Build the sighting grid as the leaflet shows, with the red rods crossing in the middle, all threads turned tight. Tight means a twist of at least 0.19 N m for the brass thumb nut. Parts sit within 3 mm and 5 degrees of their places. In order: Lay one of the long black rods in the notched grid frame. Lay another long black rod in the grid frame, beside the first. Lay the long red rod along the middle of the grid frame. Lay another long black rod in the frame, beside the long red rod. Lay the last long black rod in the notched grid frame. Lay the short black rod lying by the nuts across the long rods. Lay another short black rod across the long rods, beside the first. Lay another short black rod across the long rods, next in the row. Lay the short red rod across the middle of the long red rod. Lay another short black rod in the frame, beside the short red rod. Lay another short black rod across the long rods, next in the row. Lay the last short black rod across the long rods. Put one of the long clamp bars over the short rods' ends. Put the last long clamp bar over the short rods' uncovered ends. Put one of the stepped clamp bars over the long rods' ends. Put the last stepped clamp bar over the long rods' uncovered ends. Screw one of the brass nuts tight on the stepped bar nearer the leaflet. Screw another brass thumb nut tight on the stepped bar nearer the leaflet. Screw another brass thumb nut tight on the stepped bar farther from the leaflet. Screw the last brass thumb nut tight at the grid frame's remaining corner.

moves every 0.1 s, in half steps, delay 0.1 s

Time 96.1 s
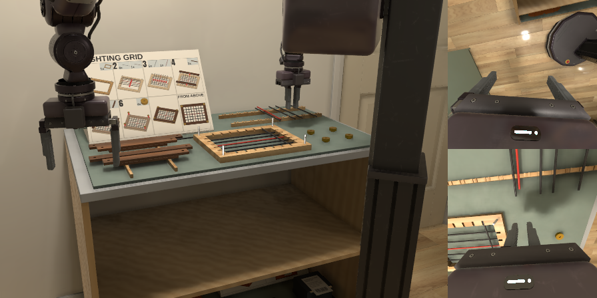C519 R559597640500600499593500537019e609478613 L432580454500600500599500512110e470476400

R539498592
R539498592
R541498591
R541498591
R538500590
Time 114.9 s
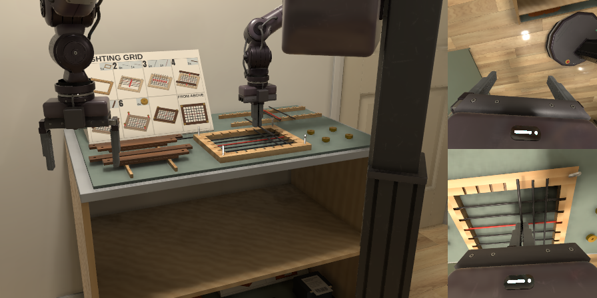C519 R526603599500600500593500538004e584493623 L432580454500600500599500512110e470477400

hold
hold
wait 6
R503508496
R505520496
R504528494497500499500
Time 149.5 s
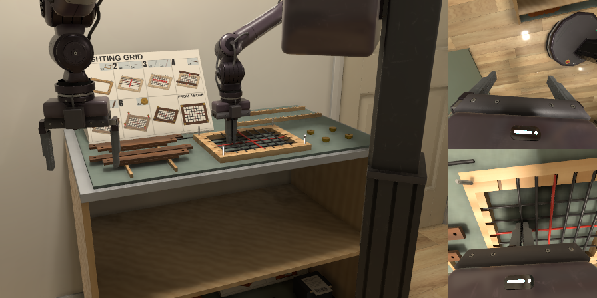C519 R505613591501600500593500538004e561506621 L432581453500600500599500512110e470476400

hold
hold
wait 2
R502486499
R502470499
R498446501501502502500
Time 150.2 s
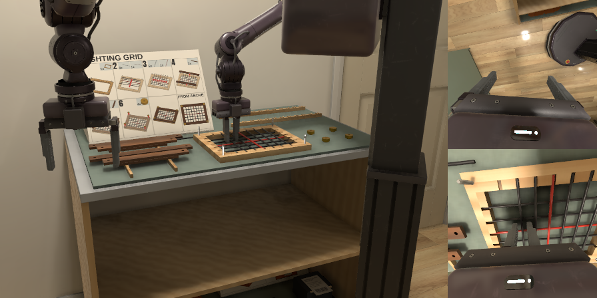C519 R505611591501600500593500537019e562505621 L432581454500600500599500512110e470476400

R495430503500508500494
R481438511500528500500
R463458520500550500500e476488500
R446480530500572500500
R429492538500588500500
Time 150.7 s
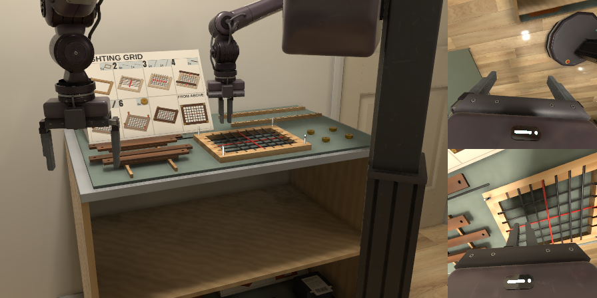C519 R499597594500600500599500510013e562500622 L433581453500600500599500512110e470477400

R426498539500596500500
R426498539500600500500
R428500540502598499500
R431500537502592499500
R443506529501576502500
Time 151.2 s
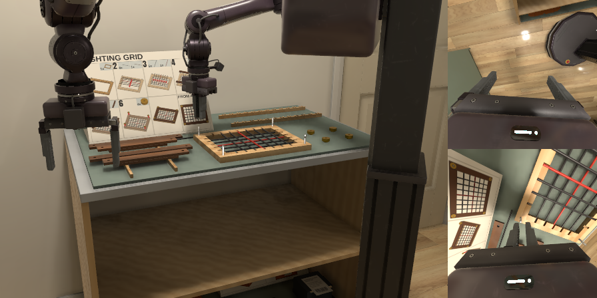C519 R478597605501600500569500428013e548504619 L432580454500600500599500512110e470477400

R458512524501558502500
R478520515500534500500
R492520506501514502500
R499514503501504502500
R500504500
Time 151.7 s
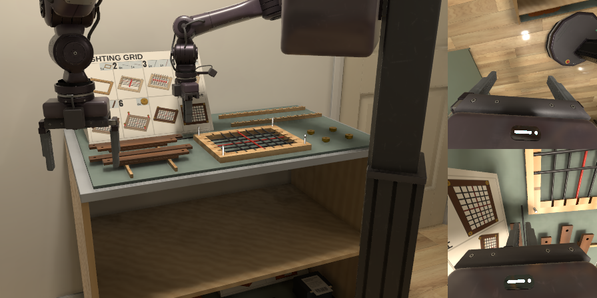C519 R470601610500600500537500407013e540508614 L432581453500600500599500512110e470477399

R502500499500500500500
hold
hold
R502506499
R502516499e488502493
R501532497e483508488
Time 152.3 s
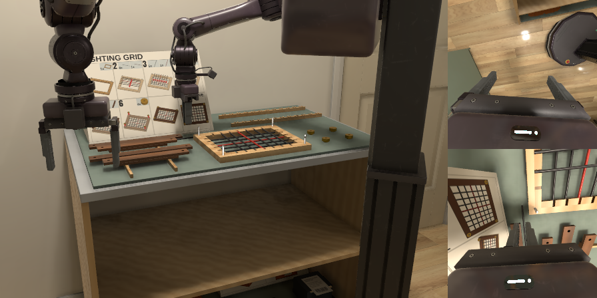C519 R469603610500600500537500407013e539509614 L432581453500600500599500512110e470477400

R500542500
R502544499
R502536499
R502526499
R504518498
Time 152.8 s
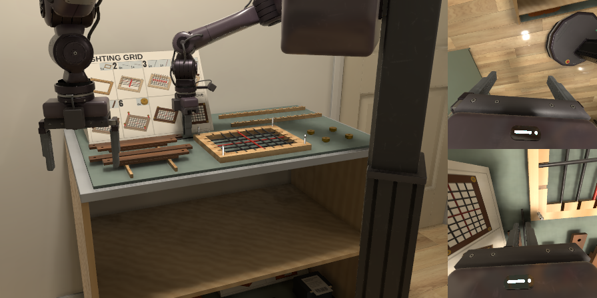C519 R469614610500600500537500407013e536512611 L432581453500600500599500512110e470476400

hold
R502500499
R502498499501500502487
hold
hold
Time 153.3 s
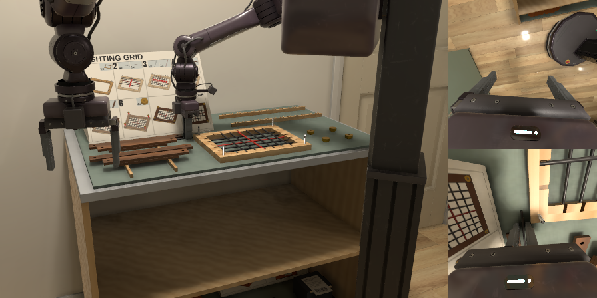C519 R469615609500600500537500407013e536513610 L432581453500600500599500512110e470476400

hold
hold
hold
hold
hold
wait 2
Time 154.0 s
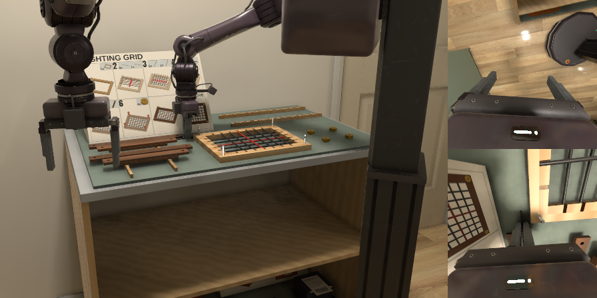C519 R469615609500600500537500407004e536513610 L432581453500600500599500512110e470476400

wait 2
R502486499
R502470499
R503446501
R504428500
R508430498499490498500
